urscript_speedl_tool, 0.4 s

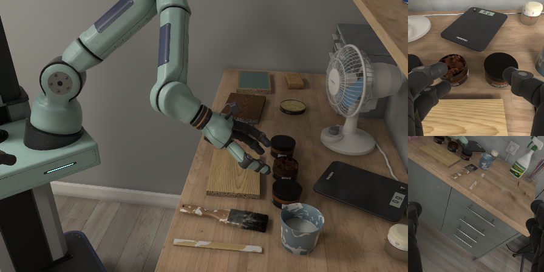R -394 435 588, 88 46 10, 26 -30 -92, 152, tips 0 -92 177, 15 90 178, -15 90 178. L 149 566 833, 82 57 -6, -7 0 -100, 79, tips 0 51 177, 15 -51 178, -15 -50 178. Camera 670, 0 52 86, 100 0 0

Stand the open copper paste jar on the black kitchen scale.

speedl(in_tool([0.000, 0.000, 0.000, 0.00, 0.00, 0.00]), a=5) # right
rq_move(0) # right
set_thumb([0.000, 0.000, 0.000]) # right
set_index([0.000, 0.000, 0.000]) # right
set_middle([0.000, 0.000, 0.000]) # right
speedl(in_tool([0.000, -0.121, -0.001, -0.08, 0.00, 0.05]), a=5) # left
rq_move(121) # left
set_thumb([0.000, 0.005, 0.000]) # left
set_index([0.000, 0.000, 0.000]) # left
set_middle([0.000, -0.002, 0.000]) # left
